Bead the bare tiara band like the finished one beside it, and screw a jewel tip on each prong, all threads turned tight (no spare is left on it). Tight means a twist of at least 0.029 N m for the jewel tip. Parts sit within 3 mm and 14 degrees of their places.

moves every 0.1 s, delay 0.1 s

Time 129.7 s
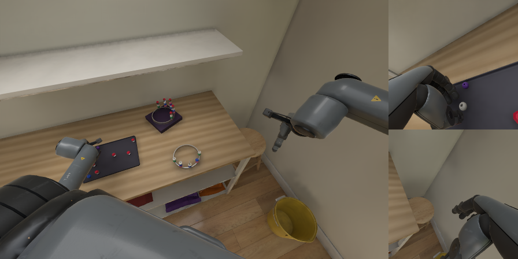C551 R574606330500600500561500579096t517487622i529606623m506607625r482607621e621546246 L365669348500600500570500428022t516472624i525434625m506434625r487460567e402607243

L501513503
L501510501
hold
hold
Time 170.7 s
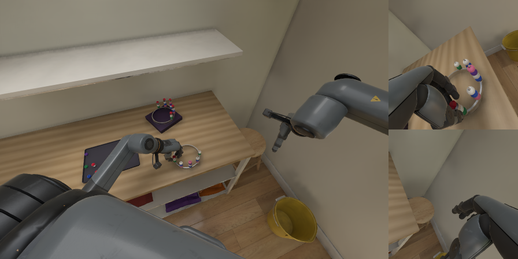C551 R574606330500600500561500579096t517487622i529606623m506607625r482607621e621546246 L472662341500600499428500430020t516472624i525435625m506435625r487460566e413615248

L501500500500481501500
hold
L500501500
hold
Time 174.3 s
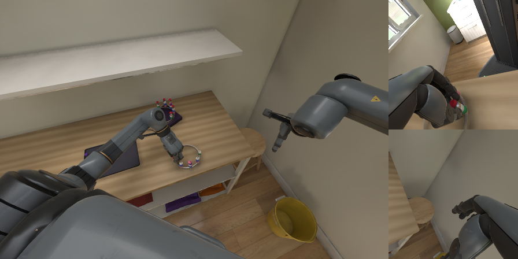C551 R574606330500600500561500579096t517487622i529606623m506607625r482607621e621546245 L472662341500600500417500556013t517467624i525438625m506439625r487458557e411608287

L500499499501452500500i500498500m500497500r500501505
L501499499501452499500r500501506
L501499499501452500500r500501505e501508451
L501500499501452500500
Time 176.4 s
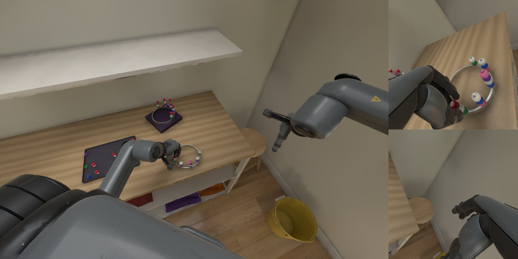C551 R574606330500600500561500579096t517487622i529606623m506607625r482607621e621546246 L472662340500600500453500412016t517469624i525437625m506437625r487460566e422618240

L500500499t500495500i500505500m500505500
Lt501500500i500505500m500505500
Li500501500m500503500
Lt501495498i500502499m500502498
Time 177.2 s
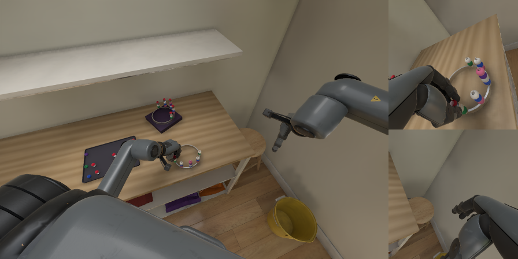C551 R574606330500600500561500579096t517487622i529606623m506607625r482607621e621546246 L472662340500600500441500420007t517464623i525441624m506442624r487460564e421618241

L499502501499546500500r500500497
L499502501499549500500e481492547
L499502501499550500500r500500497
L499502501499550500500
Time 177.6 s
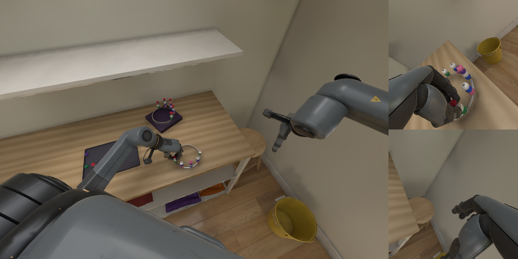C551 R574606330500600500561499579096t517487622i529606623m506607625r482607621e621546246 L472662340500600501403500476006t517464623i525441624m506442624r487460561e409614258

L499502501499550500500e503492550
L499502501499550500500r500499498
L500502501499549500500
L500501501499542501500
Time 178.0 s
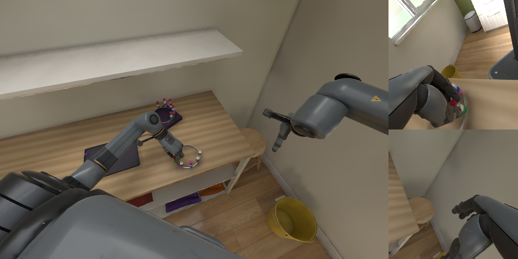C551 R574606330500600500561499579096t517487622i529606623m506607625r482607621e621546246 L472662341501600501413500550006t516464623i525441624m506442624r487459558e409610280

L500501501499533501500r500499499
L500501500499520501500
hold
hold
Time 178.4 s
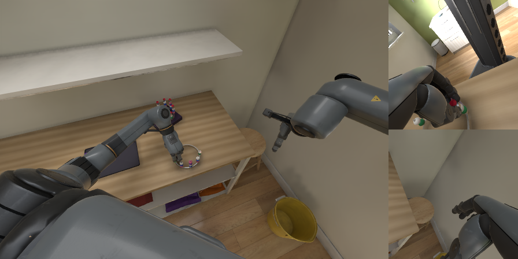C551 R574606330500600500561500579096t517487622i529606623m506607625r482607621e621546246 L472662341500600500441500580006t516464623i525441624m506442624r487458557e413606293

Lt501493498i500504499m500503499r500499499
Lt500498500i500501500m500501500r500500499
L500500500t500501500i500499500m500499500r500501500
L501500500500498500500t500501500i500499500r500501501e502503496
L501501500500486500500t500502500i500498500m500498500r500500501
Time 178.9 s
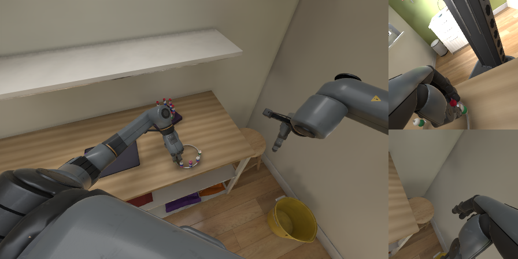C551 R574606330500600500561500579096t517487622i529606623m506607625r482607621e621546246 L472662341500600500440500580008t516465624i525440624m506442624r487458556e413606294

L500502499500473500500t500502500i500497500m500497500
L500501499501461500500t500504500i500496500m500496500
L500500499501454500500i500496500e488511456
L500499499501451500500i500499500m500498500r500501501
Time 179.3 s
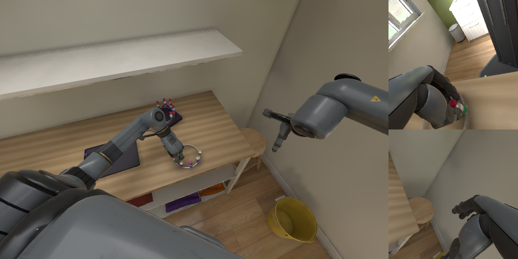C551 R574606330500600500561500579096t517487622i529606623m506607625r482607621e621546245 L472662341500600500415500553014t516468624i525437624m506439624r487458557e410609284

L500499499501450500500t500502500m500498500r500501505e495509449
L501499499501450500500i500500501r500501505
L501500499501451500500i500499500r500501506
L501499499501451500500r500501505e514509452
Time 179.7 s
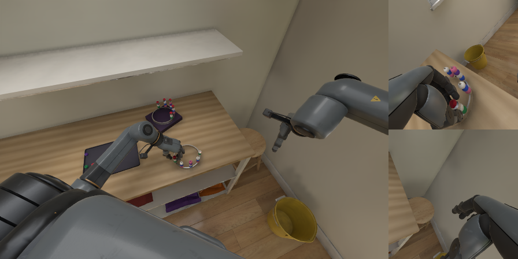C551 R574606330500600500561500579096t517487622i529606623m506607625r482607621e621546246 L472663341499600500402499480019t516471624i525436625m506436624r487459561e408613263

L501498499501452500500t501501500
L501498500501458500500r500500502
L501499501501466500500e539510468
L501499501501481501500
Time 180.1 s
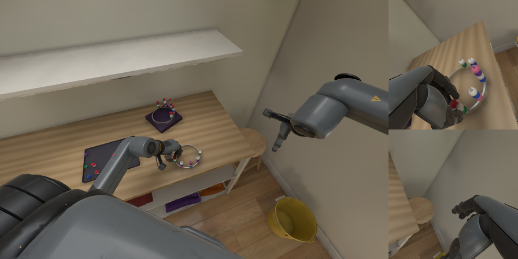C551 R574606330500600500561500579096t517487622i529606623m506607625r482607621e621546246 L472662340500600500439500421020t517472624i525435624m506436624r487460566e417617244

L501500500500494501500
hold
L500500500
Lt500497500i500502500m500502500
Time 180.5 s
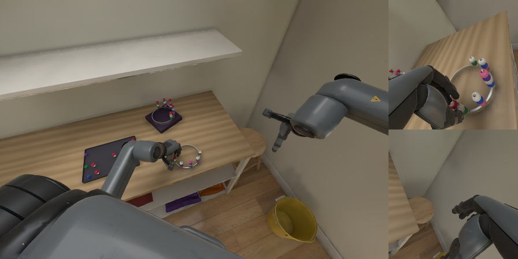C551 R574606330500600500561500579096t517487622i529606623m506607625r482607621e621546246 L472662340500600500453500412020t517472624i525435624m506436624r487460566e424619239

Lt500495500i500504500m500504500
L501500499
Lt500496500i500504500m500504500
Lt500496500i500504500m500504500
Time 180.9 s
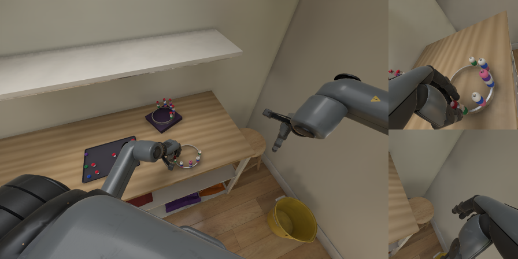C551 R574606330500600500561500579096t517487622i529606623m506607625r482607621e621546246 L472662340500600500453500412013t517468624i525438624m506439624r487460566e424619239

Lt500496500i500504500m500504500
Lt500501500m500504500
L500501500t500498499i500501500m500500499
L499501500500502500500t500494498i500502499m500501499r500500499
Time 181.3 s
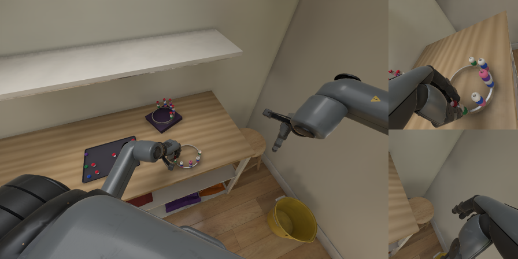C551 R574606330500600500561500579096t517487622i529606623m506607625r482607621e621546246 L472662340500600500453500412009t517467624i525441625m506442625r487460566e425619239

L499502499500514500500t501489497i500504499m500502499r500500497
L499502499500529500500t501488497i500505498m500504499
L499503500499541500500t501490497r500500497
L499503501499549500500m500505498r500500497
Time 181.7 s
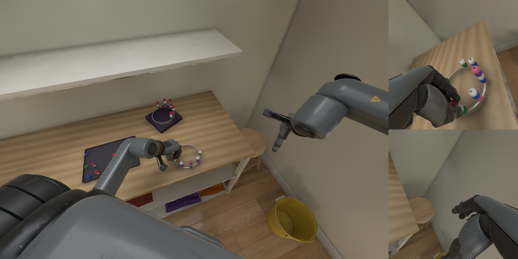C551 R574606330500600500561499579096t517487622i529606623m506607625r482607621e621546246 L472662340499600500429500430006t517464623i525442624m506442624r487460564e418617244

L499503501499552499500
L499503501499553499500r500500497e492492552
L500503501499553500500
L500503501499553500500r500500497
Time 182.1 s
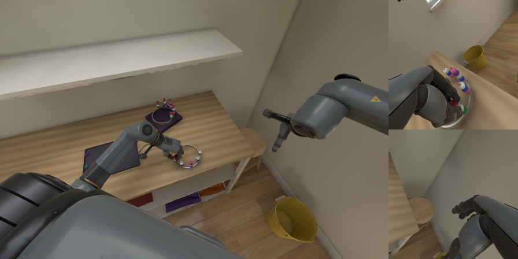C551 R574606330500600500561499579096t517487622i529606623m506607625r482607621e621546246 L472662341500600501400500501006t518464623i525442624m506443624r487460560e408613265

L500502501499553500500e511490552
L500502501499552500500
L500502501499545501500m500503499r500499499
L500502501499535501500
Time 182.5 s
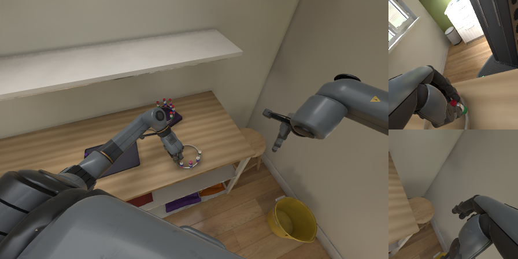C551 R574606330500600500561499579096t517487622i529606623m506607625r482607621e621546246 L472662341501600500429500571006t518464623i525442624m506443624r487460558e411608287

L500502501499520501500
L500502500500507500500r500499499
hold
hold
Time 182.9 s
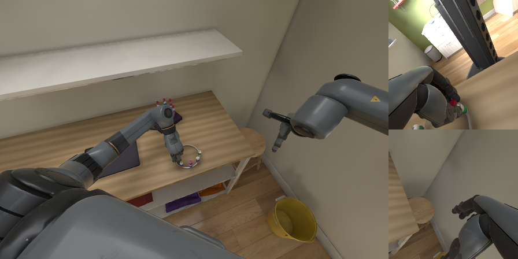C551 R574606330500600500561500579096t517487622i529606623m506607625r482607621e621546246 L472662341501600500449500586006t518464623i525441624m506443624r487458557e415605296

Lt499494498i500503499m500503499r500499500
L501501500t500498500i500501500m500501500r500500501
Lt500501500i500499500m500499500
L501501500500498501500t500501500i500499500m500498500r500501500
L501501499500487501500t500502500i500498500m500498500e498506489
L500502499500474500500t500502500i500497500m500497500
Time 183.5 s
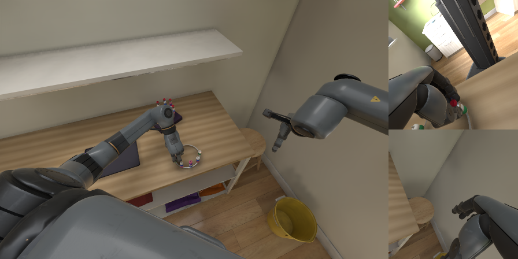C551 R574606330500600500561500579096t517487622i529606623m506607625r482607621e621546246 L473662341500600500446500584009t518466623i525440624m506441624r487458557e415605296

L500502499501462500500t500504500i500496500m500496500
L500501499501455500500
L500500498501452500500m500497500r500500501e489512453
L500499498501452500500r500501505
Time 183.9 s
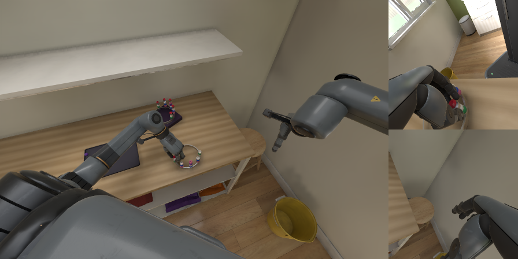C551 R574606330500600500561500579096t517487622i529606623m506607625r482607621e621546246 L472663341499600500408499539017t518470623i525436624m506437624r487459557e410609283

L500499499501452500500t499501500
L501499499501452500500i500499500m500499500r500501506e502508451
L501500499501452499500r500500505
L501499499501453500500t500501500r500500504
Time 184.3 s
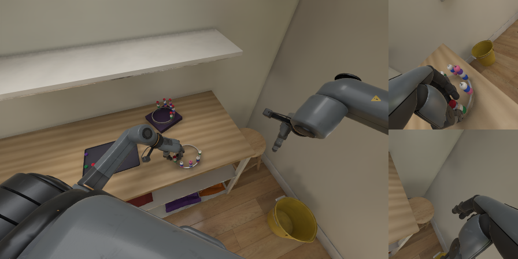C551 R574606330500600500561500579096t517487622i529606623m506607625r482607621e621546246 L472662340499600500406499467019t517471623i525435624m506436624r487460563e408613261

L501499499501459500500
L501499500501467500500
L501499500500481500500r500500501
hold
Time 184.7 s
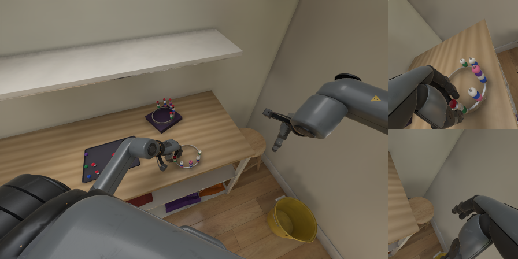C551 R574606330500600500561500579096t517487622i529606623m506607625r482607621e621546246 L472662340500600500438500422020t517471623i525435624m506435624r487460566e416616245

hold
hold
hold
L500500500
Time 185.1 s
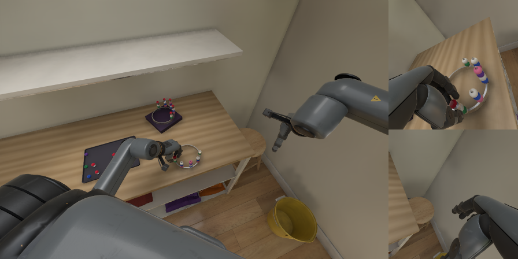C551 R574606330500600500561500579096t517487622i529606623m506607625r482607621e621546246 L472662340500600500439500420020t517471623i525435624m506435624r487460567e417617243

hold
L500500501
hold
hold
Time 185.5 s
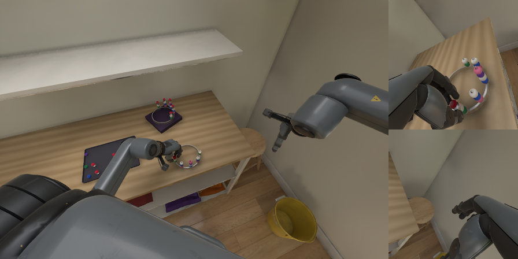C551 R574606330500600500561500579096t517487622i529606623m506607625r482607621e621546246 L472662340500600500439500421020t517471623i525435624m506435624r487460567e417617244

hold
L500499500t500496500i500504500m500504500
hold
Lt500496500i500504500
Lt500496500i500505500m500504500
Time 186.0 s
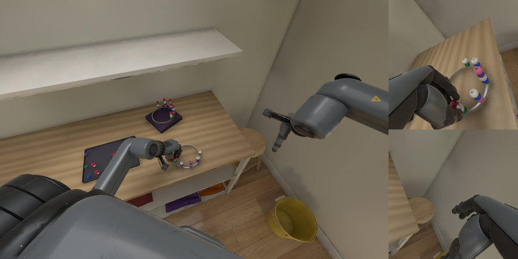C551 R574606330500600500561500579096t517487622i529606623m506607625r482607621e621546246 L472662340500600500439500421014t517468623i525438624m506439624r487460567e417617244

Lt500496500m500504500
Lt500496500i500501500m500504500
Lt500501500i500499500m500504500
L500501500500502500500t500497499i500503499m500500499
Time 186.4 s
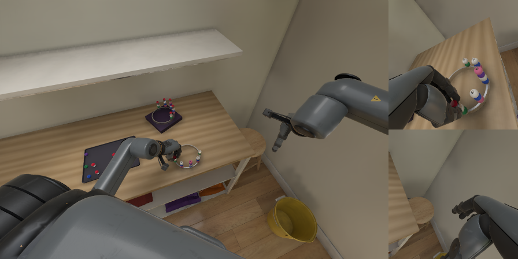C551 R574606330500600500561500579096t517487622i529606623m506607625r482607621e621546246 L472662340500600500439500421009t517466624i525440625m506442624r487460567e417617244

L500501500500514500500t501493498i500505499m500501499r500500498
L499502500500527500500t500494498m500501499r500500497
L499502500500539500500t501493498m500502499
L499502500499546500500t501493498i500505499m500503499r500500497
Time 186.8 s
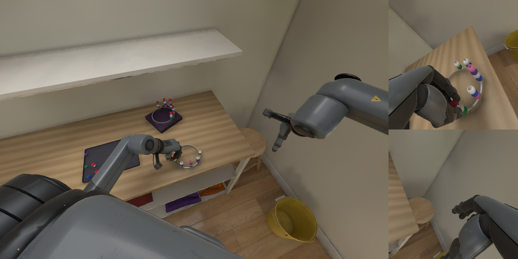C551 R574606330500600500561500579096t517487622i529606623m506607625r482607621e621546246 L472662341500600500419500441008t517465623i525441625m506442624r487460564e412615249

L499502501499549500500t501492498i500505498r500500497e491492547
L499502501499550500500t501491498i500506498m500504499
L499502501499550500500r500500497
L499502501499550500500t501491497e509492549
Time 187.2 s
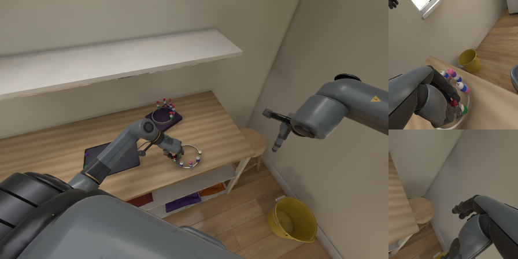C551 R574606330500600500561499579096t517487622i529606623m506607625r482607621e621546246 L472662341500600501401500512006t517465623i525441625m506443624r487460561e407611269

L499502501499550500500r500500497
L500502501499549501500
L500501501499543501500
L500501501499534501500r500499499
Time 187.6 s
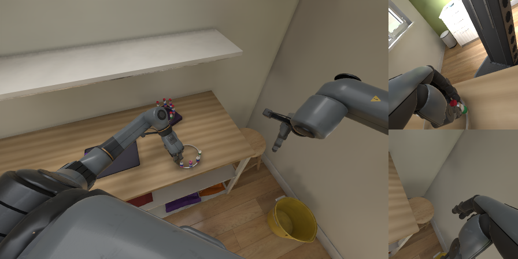C551 R574606330500600500561499579096t517487622i529606623m506607625r482607621e621546246 L472662341500600501434500575006t516464623i525441625m506443624r487460558e411607290

L499501500499519501500
L499501499500506500500
L500501499t502491498r500499499
hold
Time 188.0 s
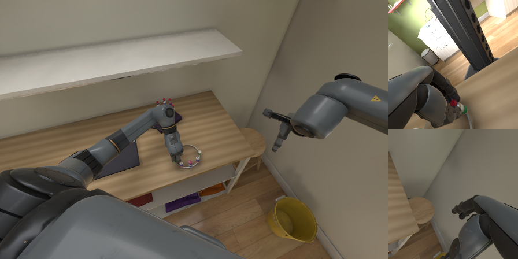C551 R574606330500600500561500579096t517487622i529606623m506607625r482607621e621546246 L472662341500600500455500589006t516465623i525441625m506443624r487459557e414604297

Lt502492498m500503499r500499499
Lt501496499i500502499m500501499
L500500500t500500499i500499500m500499500r500501501
Lt500501500
Lt500502500i500498500m500498500
L500501500500491500500t500502500i500498500m500498500e499505492
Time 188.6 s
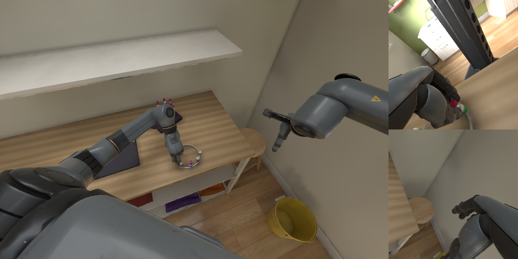C551 R574606330500600500561500579096t517487622i529606623m506607625r482607621e621546246 L472662341500600500454500589009t516466623i525440625m506442624r487459557e415604297

L500502500500478500500t500504500i500496500m500496500
L500501499500466500500t500504500i500495500m500493500r500501504
L499500499501458500500i500497500m500495500r500501505
L499500498501454500500r500501506e486511457
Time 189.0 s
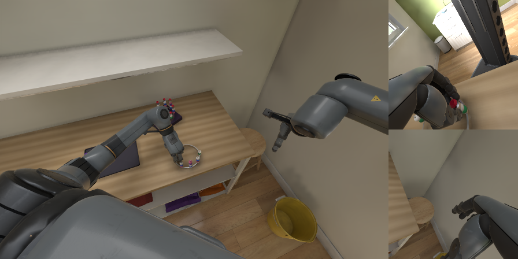C551 R574606330500600500561500579096t517487622i529606623m506607625r482607621e621546245 L472662341500600500430500571016t516469623i525436625m506438624r487459558e412607290

L500499498501453500500r500500505
L501499499501453500500r500500504
L501500499501453500500e497508453
L501500499501453500500
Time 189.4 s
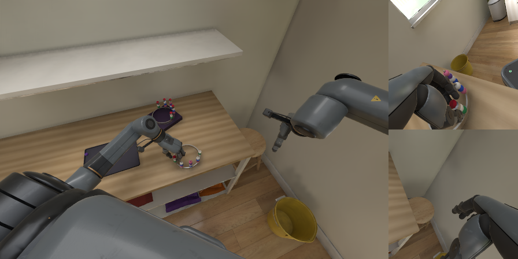C551 R574606330500600500561500579096t517487622i529606623m506607625r482607621e621546246 L472662341499600500400499508020t516471623i525435625m506435624r487460565e407611272

L501499499501454500500
L500499500501459500500
L500499500501465500500
L501499500500478499500
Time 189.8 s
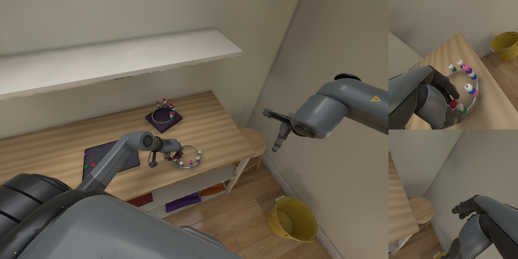C551 R574606330500600500561500579096t517487622i529606623m506607625r482607621e621546246 L472662341499600500418500443020t516471623i525435625m506435624r487460566e409614253

L501499500500491500500
hold
hold
Li500502500
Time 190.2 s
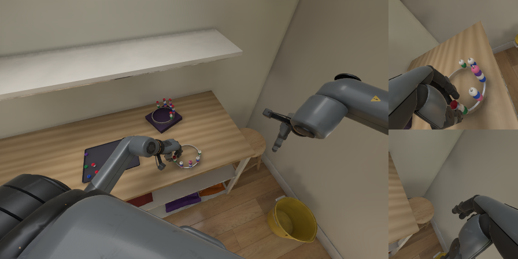C551 R574606330500600500561500579096t517487622i529606623m506607625r482607621e621546246 L472662341500600500431500427020t516471623i525435625m506435624r487460566e412615248

L500499499t501496501i499506500m500504501
L500500499
Lt500495500i499506500m500505500
Lt500494500i499506500m500506500
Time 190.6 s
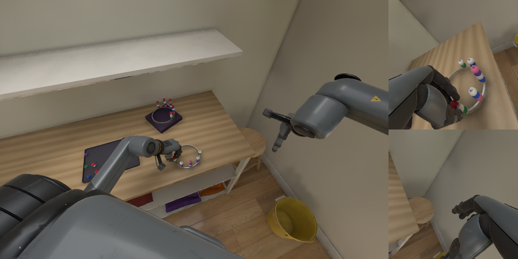C551 R574606330500600500561500579096t517487622i529606623m506607625r482607621e621546246 L472662340500600500431500427014t517469624i525439625m506438625r487460566e412615248

Lt500494500i500501500m500506500
Lt500499500i500500499m500505500
L499501500500503500500t501495498i500505498m500501498
L499502500500513500500t501491497i499508498m500503498r500500498
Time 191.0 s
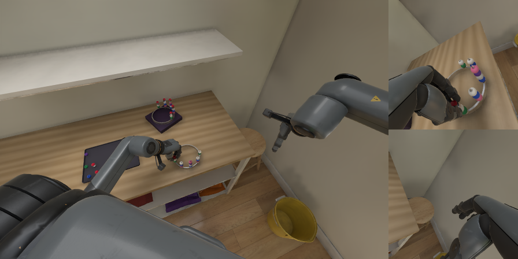C551 R574606330500600500561500579096t517487622i529606623m506607625r482607621e621546246 L472662340500600500431500428008t517466625i525440625m506442626r487460566e412615248

L499502500499526500500r500500497
L499502501499537500500t501491497m500503498e487493533
L499502501499544500500t501490497m500504498r500500497
L499502501499546500500t501489497i499507498r500500497
